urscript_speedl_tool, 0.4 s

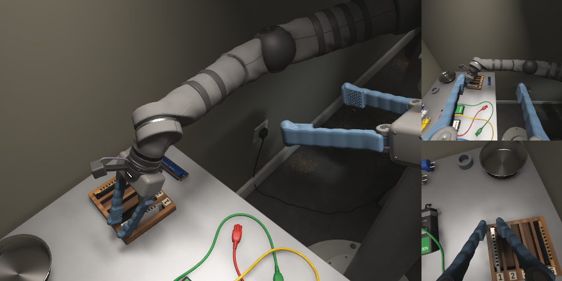R -196 750 421, -38 87 -33, -65 0 76, 23. L 149 390 388, -65 44 62, 73 13 67, 124. Camera 805, -1 75 66, 100 1 0

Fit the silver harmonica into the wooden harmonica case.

speedl(in_tool([-0.027, 0.000, -0.007, 0.00, 0.06, 0.00]), a=5) # right
rq_move(206) # right
speedl(in_tool([0.000, 0.000, 0.000, 0.00, 0.00, 0.00]), a=5) # left
rq_move(0) # left
